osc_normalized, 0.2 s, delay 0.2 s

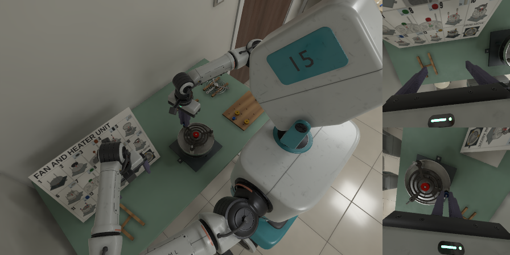R 462 28 964, 0 0 -100, 98 18 0, 14. L 391 363 999, 0 0 -100, 0 -100 0, 124. Camera 59 388 1809, 37 -37 -85, -71 -71 0

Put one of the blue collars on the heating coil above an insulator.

[-0.001, 0.002, -0.005, 0.000, 0.000, 0.000, 0.55, 0.000, 0.000, 0.000, 0.000, 0.000, 0.000, -0.94]
